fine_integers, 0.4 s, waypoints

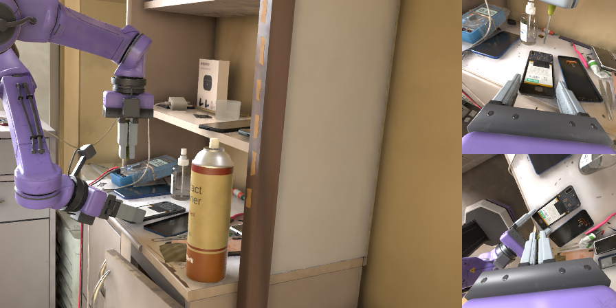R 567 34 141, 0 0 -100, 98 -17 0, 7. L 568 27 17, 88 26 -40, 28 -96 0, 72. Camera 237 -937 350, 50 84 -19, 86 -50 7
56679,3429,14139,-24066,-20185,-3,679,56801,2695,1744,-24820,-3549,-16227,7215

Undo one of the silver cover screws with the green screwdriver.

57386,3880,12345,-24110,-20121,-149,27,54144,3417,1540,-25386,-2560,-16385,6917
